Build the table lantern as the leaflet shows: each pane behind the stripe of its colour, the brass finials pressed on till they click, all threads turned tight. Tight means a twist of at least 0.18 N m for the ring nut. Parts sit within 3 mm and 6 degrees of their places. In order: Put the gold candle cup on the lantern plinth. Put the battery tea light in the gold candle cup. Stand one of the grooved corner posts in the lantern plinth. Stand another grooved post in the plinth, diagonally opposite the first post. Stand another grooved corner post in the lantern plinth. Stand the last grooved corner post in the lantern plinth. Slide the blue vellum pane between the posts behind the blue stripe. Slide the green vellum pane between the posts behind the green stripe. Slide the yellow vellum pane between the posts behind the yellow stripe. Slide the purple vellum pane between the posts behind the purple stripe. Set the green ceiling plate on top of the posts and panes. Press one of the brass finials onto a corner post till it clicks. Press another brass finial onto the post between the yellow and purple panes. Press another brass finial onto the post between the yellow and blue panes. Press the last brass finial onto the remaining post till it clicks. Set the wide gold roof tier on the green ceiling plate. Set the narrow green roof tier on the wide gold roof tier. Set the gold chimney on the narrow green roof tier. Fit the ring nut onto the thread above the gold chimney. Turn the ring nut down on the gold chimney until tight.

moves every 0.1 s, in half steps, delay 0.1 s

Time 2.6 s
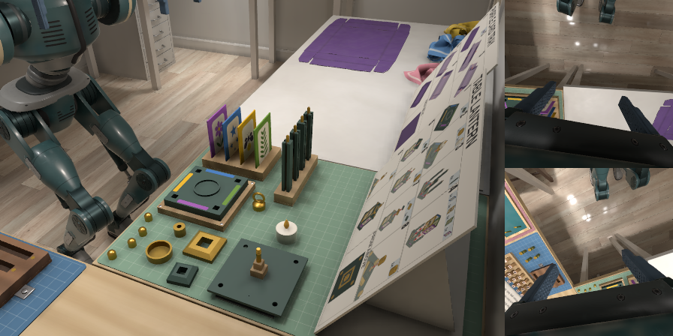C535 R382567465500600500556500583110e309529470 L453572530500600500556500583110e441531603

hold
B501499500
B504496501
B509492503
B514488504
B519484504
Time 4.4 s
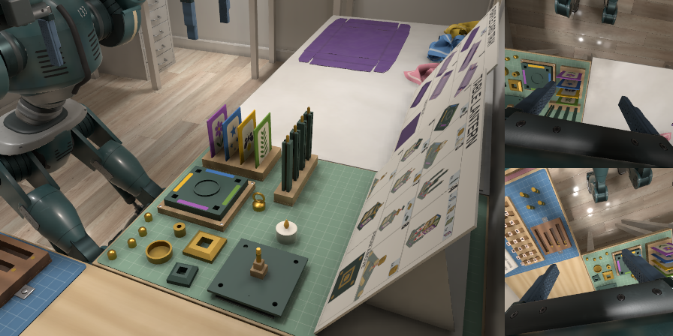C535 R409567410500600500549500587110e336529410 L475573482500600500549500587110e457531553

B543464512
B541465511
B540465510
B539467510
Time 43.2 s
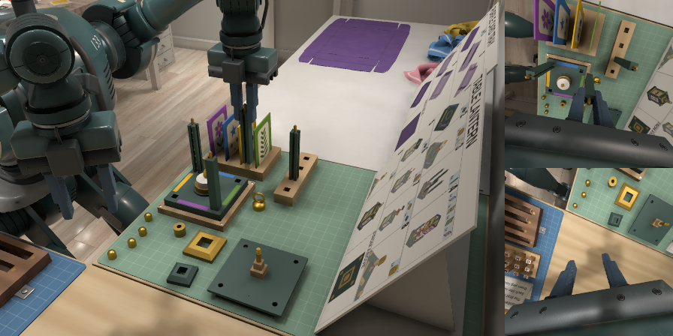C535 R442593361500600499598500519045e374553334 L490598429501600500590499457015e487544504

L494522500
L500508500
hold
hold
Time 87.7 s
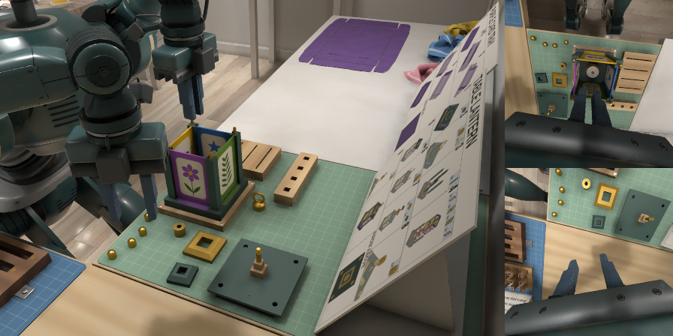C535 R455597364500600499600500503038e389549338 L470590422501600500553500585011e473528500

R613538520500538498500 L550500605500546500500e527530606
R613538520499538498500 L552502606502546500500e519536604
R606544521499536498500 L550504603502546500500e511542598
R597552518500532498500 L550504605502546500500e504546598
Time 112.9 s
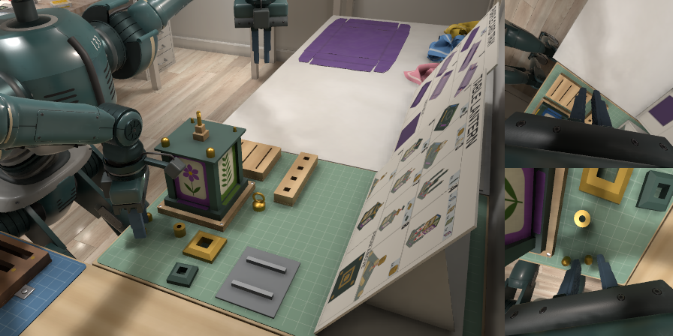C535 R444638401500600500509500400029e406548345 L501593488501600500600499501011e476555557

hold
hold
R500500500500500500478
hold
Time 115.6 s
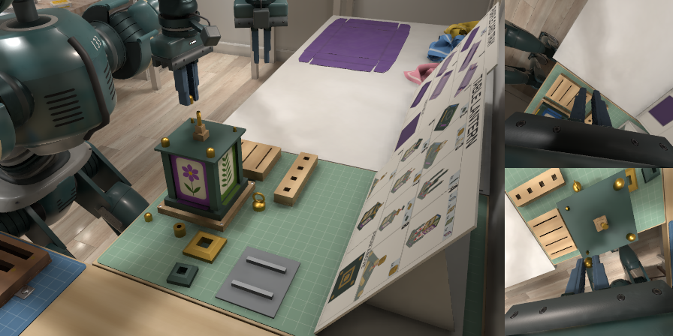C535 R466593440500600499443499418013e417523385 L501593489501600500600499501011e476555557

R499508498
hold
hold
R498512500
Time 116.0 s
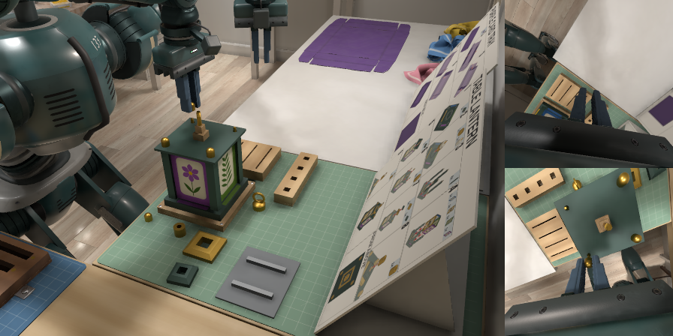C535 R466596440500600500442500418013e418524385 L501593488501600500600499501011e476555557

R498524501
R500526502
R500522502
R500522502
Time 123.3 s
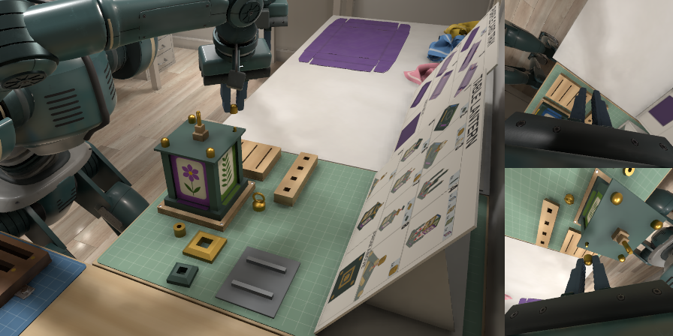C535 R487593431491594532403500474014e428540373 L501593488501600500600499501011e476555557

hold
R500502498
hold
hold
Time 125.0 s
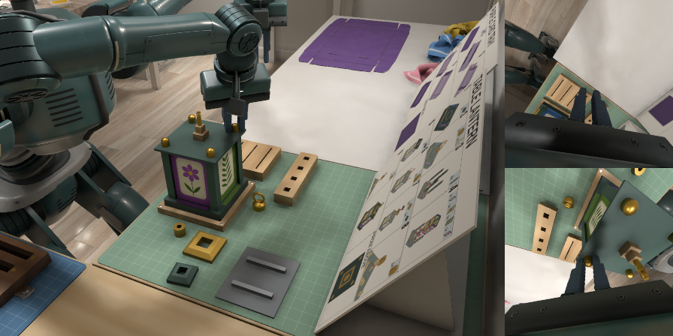C535 R487603431493594533403501475014e430544370 L501593488501600500600499501011e476555557

R500504500498500501510
R500502500498500501509
hold
hold
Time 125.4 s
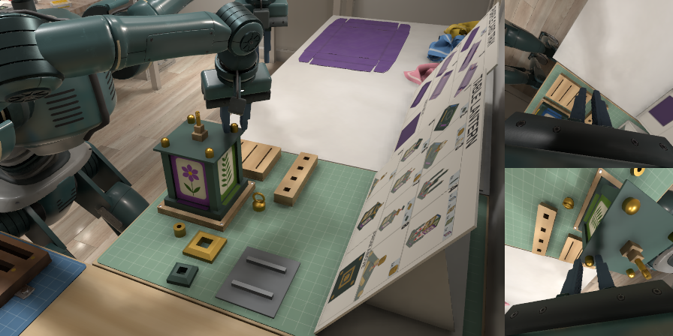C535 R487603431492594532403500475022e430544371 L501593488501600500600499501011e476555557

R498496500
R498474500e494484507
R500446500500498500500e489476512
R498420491497488497500
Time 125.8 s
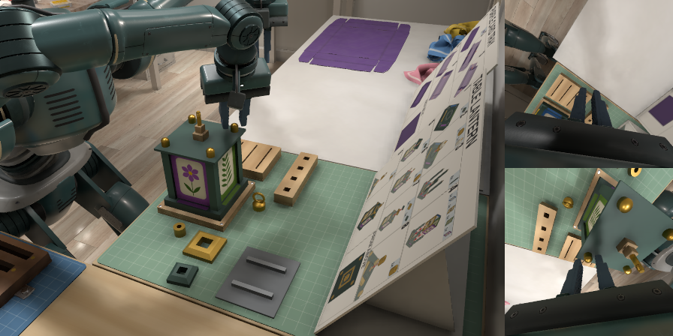C535 R487599431492595532403500474023e429543372 L501593488501600500600499501011e476555557

R492412482491472496540
R486440464484446492540
R482482448478424488540
R482506442479414484500
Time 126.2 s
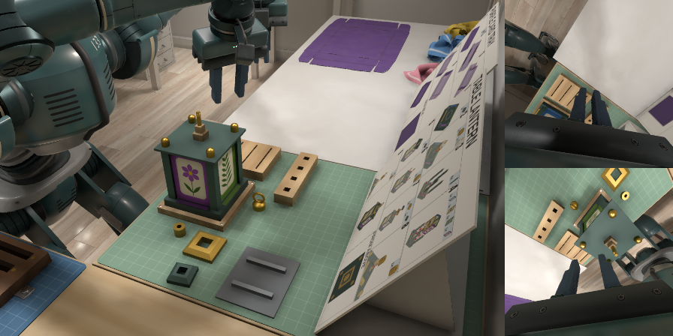C535 R485584425489597520415501447038e427538375 L501593488501600500600499501011e476555557

R482516440480412481500
R484522442484412475500
R486524447490414475500e463506443
R486526449494412474500
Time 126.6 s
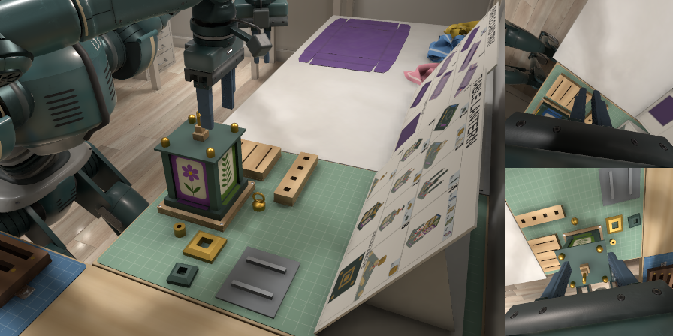C535 R481588413499600501466501406064e423538368 L501593488501600500600499501011e475555557

R486526451497412472500
R487530451503414472500
R487532453507412473500
R484538457513412474500
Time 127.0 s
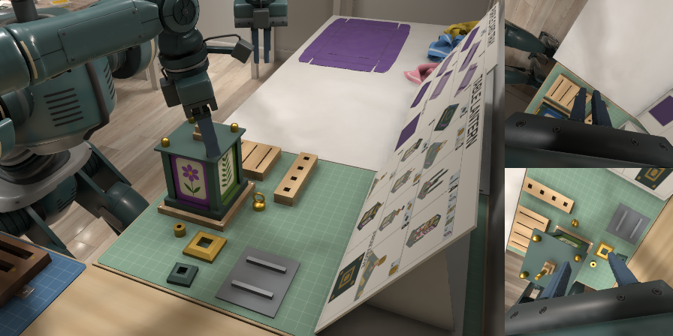C535 R478594402518598507532501405064e413545351 L501593488501600500600499501011e475555557

R481546460516414477500e440574435
R481564460517416480500
R482580467518424484500
R487598478513452491500
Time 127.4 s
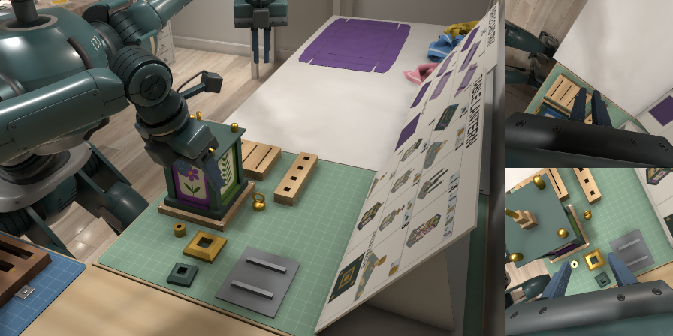C535 R474606393522592532583500444064e400562336 L501593488501600500600499501011e476555557

R494608490505480497500
R496592499500494500500
R498568500500498500500
R500534500
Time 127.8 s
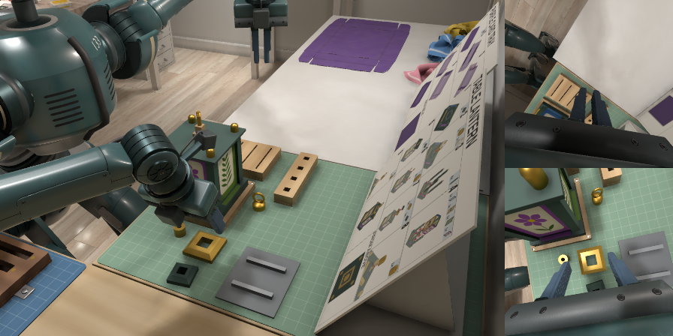C535 R473627391518590539591500458064e397575333 L501593488501600500600499501011e475555557

R500510500
hold
hold
R502520500e502498500
R502540500
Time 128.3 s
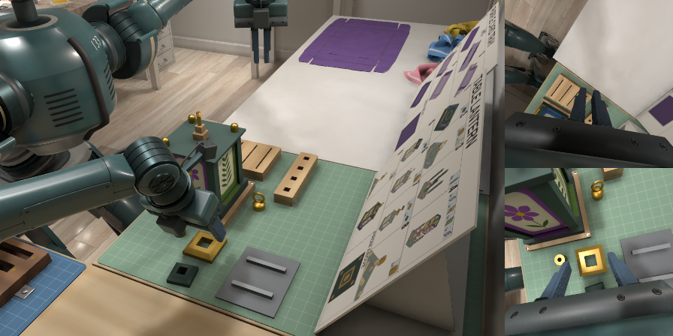C535 R473630391518590540591500458064e397577332 L501593488501600500600499501011e475555557

R502542499
R500534500
R500518500
hold
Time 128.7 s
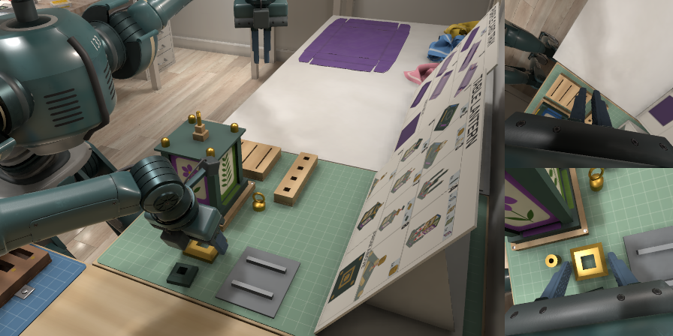C535 R473638391518590539591500458064e398579332 L501593488501600500600499501011e476555557

R500500500
R500500500500500500487
hold
hold
hold
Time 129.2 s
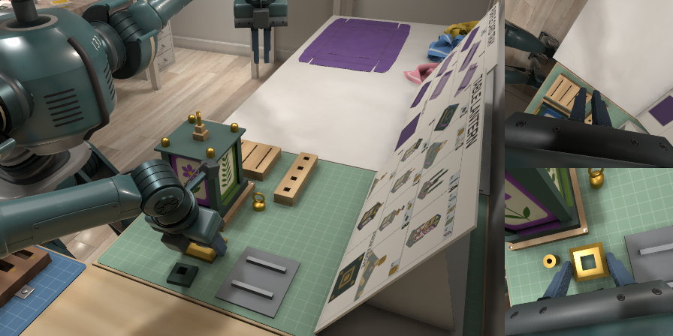C535 R473639391518590539591500458059e398580332 L501593488501600500600499501011e476555557

hold
R500500500500500500494
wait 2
R500472500
R500442500
R500410500
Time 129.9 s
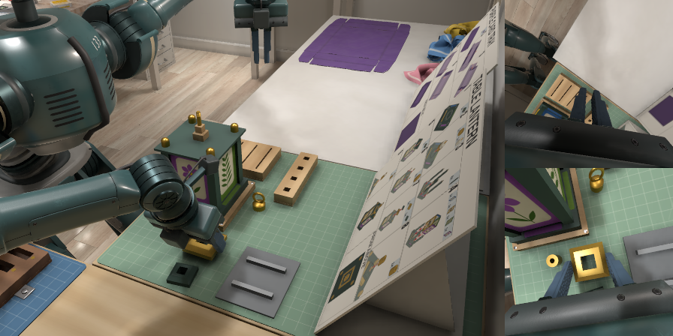C535 R473635391518590540591500458057e398579332 L501593488501600500600499501011e475555557

R501386502
R502374507e504446509
R499376518
R498384539
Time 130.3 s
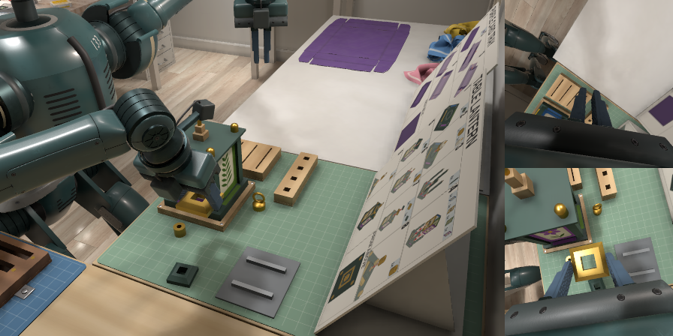C535 R473613391518590539591500458057e398570333 L501593488501600500600499501011e476555557

R499394560
R500404582
R498420597e543440544
R496436606
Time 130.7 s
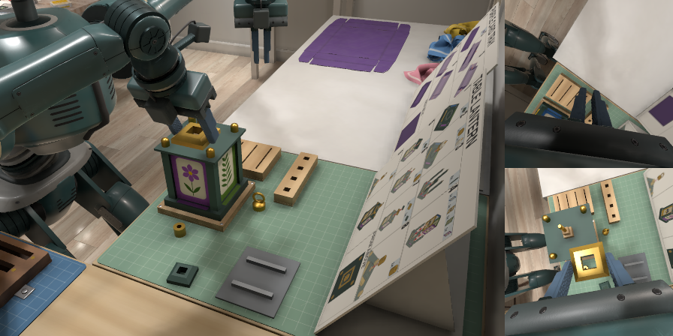C535 R473590404518590539591500458057e404559339 L501593488501600500600499501011e476555557

R496458604
R499506568
R500552525
R500564502
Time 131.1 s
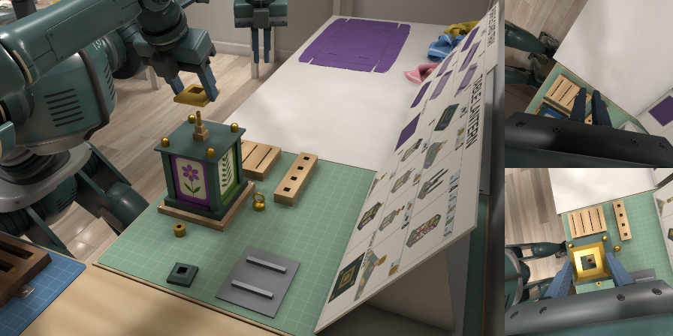C535 R472583425518590539591500458057e413550348 L501593489501600500600499501011e476555557

R499552498
R500546500
R500540500
R500524500
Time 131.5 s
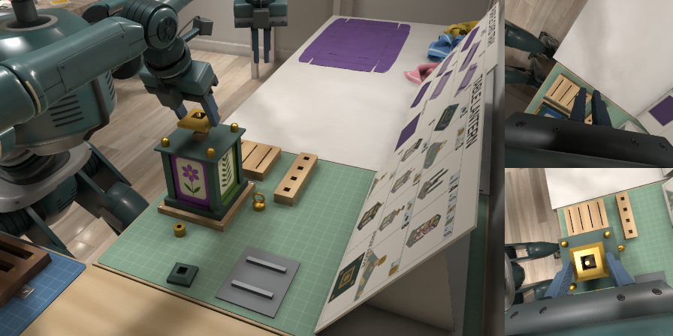C535 R472595425518590539591500458057e414555346 L501593488501600500600499501011e476555557

hold
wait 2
R500502500
R498506500e498494501
R498508500
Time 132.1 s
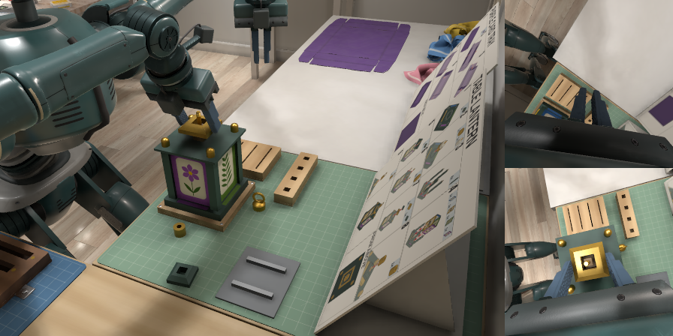C535 R472597424518590539591500458057e414556346 L501593488501600500600499501011e476555557

R500508500
R500510500
R500510500
R500510500
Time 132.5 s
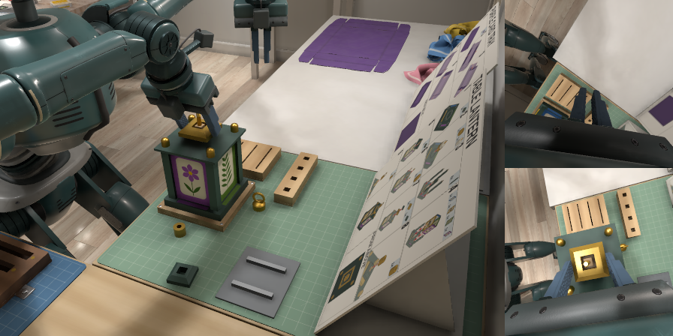C535 R472599424518590539591500458057e413556345 L501593488501600500600499501011e476555557

R500510500
R500510500
R500510500
R500506500500500500510
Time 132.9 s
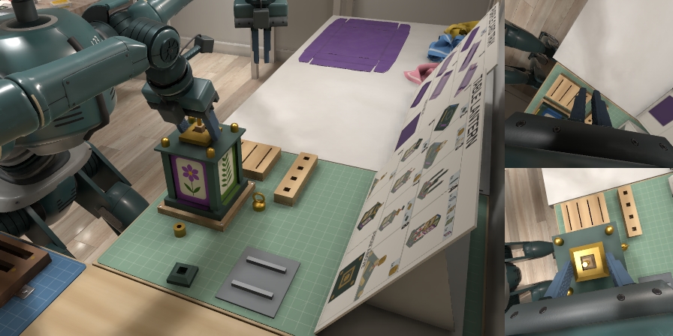C535 R472601424518590539591500458057e414557345 L501593488501600500600499501011e476555557

R500502500500500500509
hold
hold
hold
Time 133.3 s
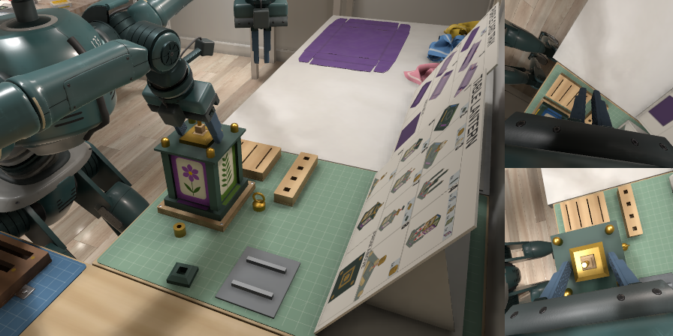C535 R472602424518590539591500458066e414557345 L501593488501600500600499501011e475555557

hold
R500470500
R500442498
R498436485496498501500
R495448464491498504500
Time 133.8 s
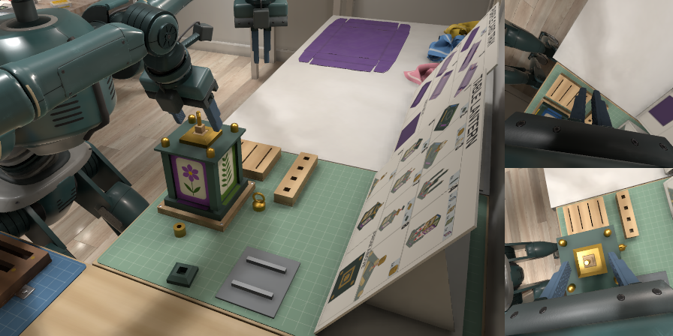C535 R472594424518590539591500458066e413555346 L501593488501600500600499501011e476555557

R490498432483496508500
R488548402477492511500e475516477
R484574391474490512500e471522474
R483578388472490512488e471524474
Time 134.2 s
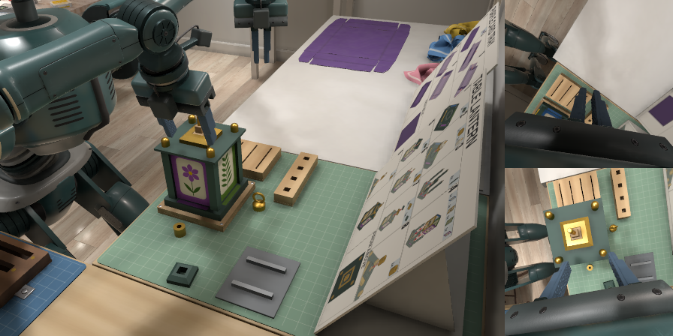C535 R470597407511596527593500462066e409555343 L501593488501600500600499501011e475555557

R484576391470492511500e475524477
R486578393473492510500e478528480
R487586404475492508500e482528483
R487592420480494507500
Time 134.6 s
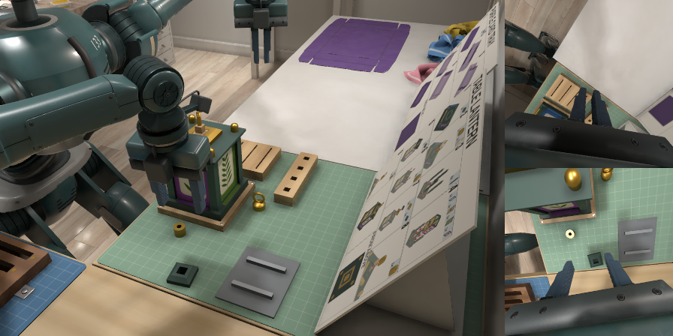C535 R467614383502600507595500468054e403561338 L501593488501600500600499501011e476555557

R493582453487496503500
R498566485
R500536500
hold
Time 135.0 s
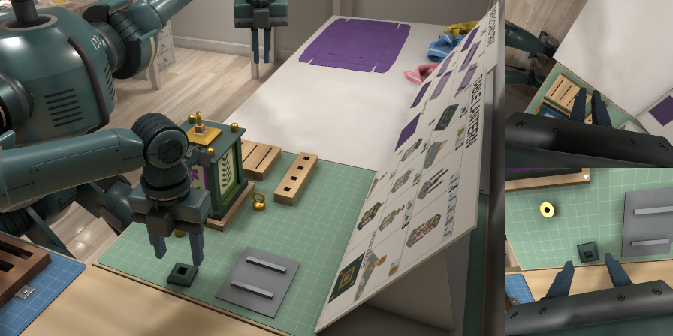C535 R465631375500600499596500471054e402567335 L501593488501600500600499501011e476555557

hold
hold
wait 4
R500520500
R500540500
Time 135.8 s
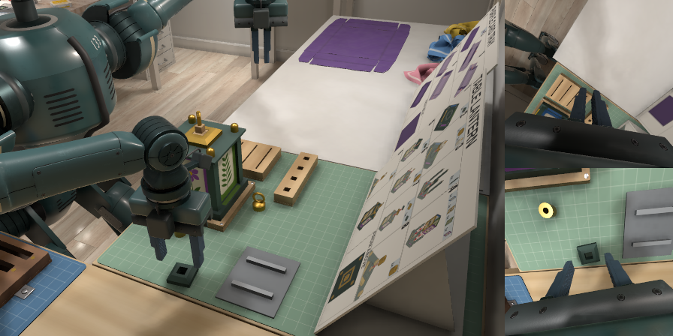C535 R465631375500600499596500471054e402568335 L501593488501600500600499501011e476555557

R500544500
R500534500
R500518500
R500506500
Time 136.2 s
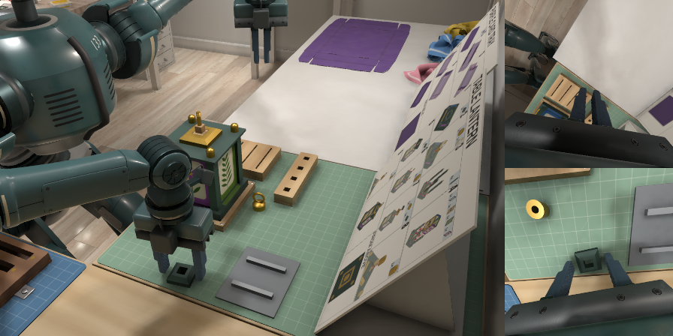C535 R465639375500600499596500471054e403571335 L501593488501600500600499501011e476555557

hold
R500500500500500500479
hold
hold
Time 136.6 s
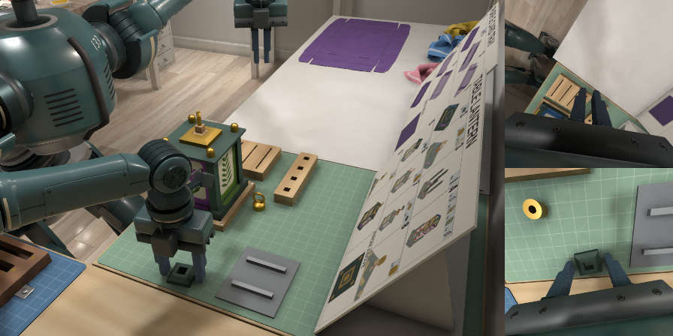C535 R465640375500600499596500471048e403572335 L501593488501600500600499501011e476555557

hold
hold
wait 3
R500476500
R500448502
